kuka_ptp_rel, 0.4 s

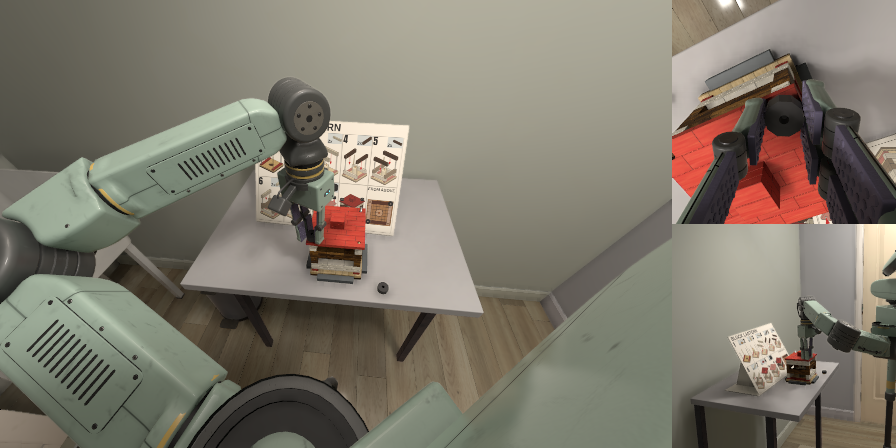R joints -38 105 65 122 63 102 150, 543 -164 968, 0 0 -100, 87 49 0, 24. Torso joints 598. Base. Head -30 45. Camera 226 -41 1330, 61 -35 -71, -50 -87 0

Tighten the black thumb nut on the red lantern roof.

PTP_REL {A1 0.87, A2 -1.61, A3 -1.06, A4 0.10, A5 0.68, A6 1.81, A7 9.04}
GRIP(15.6)
